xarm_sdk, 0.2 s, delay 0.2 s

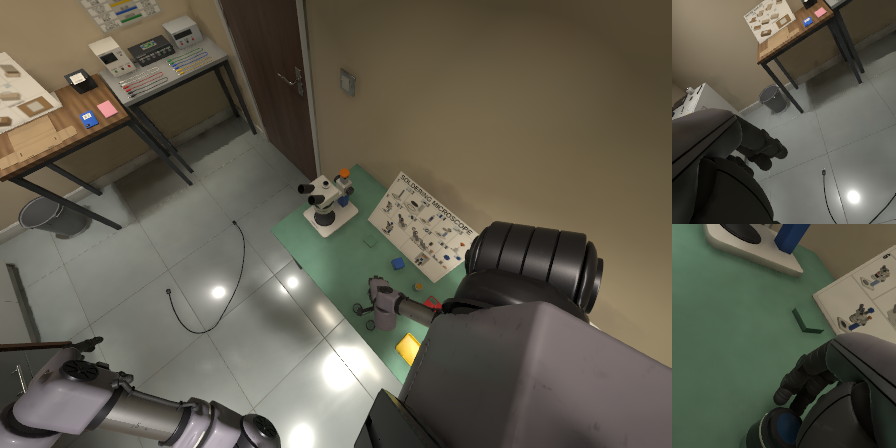R 141 -255 46, 0 0 -100, 49 -87 0, 50, tips 15 14 124, 23 79 125, 5 80 125, -14 80 122, -35 80 109. L 565 262 487, 0 0 -100, -100 0 0, 96, tips 15 12 123, 26 -105 124, 5 -106 125, -16 -106 122, -40 -102 103. Base. Head -57 66. Camera 192 -51 1057, 22 -35 -91, -84 -54 0
right.set_servo_cartesian([140.9, -254.6, 45.6, 179.9, 0.0, 29.0])
right.set_gripper_position(443)
right.move_thumb(15.1, 14.4, 124.2)
right.move_index(23.4, 79.4, 125.4)
right.move_middle(5.0, 79.6, 125.0)
right.move_ring(-13.7, 79.5, 121.8)
right.move_little(-34.9, 79.7, 109.4)
left.set_servo_cartesian([565.3, 261.6, 486.5, -179.9, 0.0, -90.0])
left.set_gripper_position(850)
left.move_thumb(15.0, 12.0, 123.1)
left.move_index(25.9, -105.4, 124.4)
left.move_middle(5.0, -106.2, 125.3)
left.move_ring(-16.1, -106.3, 121.7)
left.move_little(-39.7, -102.0, 103.2)
base.move(0.0, 0.0, 0.0)
head.move(-57.5, 65.6)

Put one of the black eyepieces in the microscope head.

right.set_servo_cartesian([140.6, -254.7, 45.9, 179.9, 0.0, 29.0])
right.set_gripper_position(223)
right.move_thumb(15.1, 28.3, 124.2)
right.move_index(22.1, 66.1, 125.4)
right.move_middle(5.0, 66.1, 125.0)
right.move_ring(-12.5, 67.6, 121.8)
right.move_little(-32.7, 68.3, 109.4)
left.set_servo_cartesian([565.5, 261.9, 486.4, -179.9, 0.0, -90.0])
base.move(0.0, 0.1, 0.0)
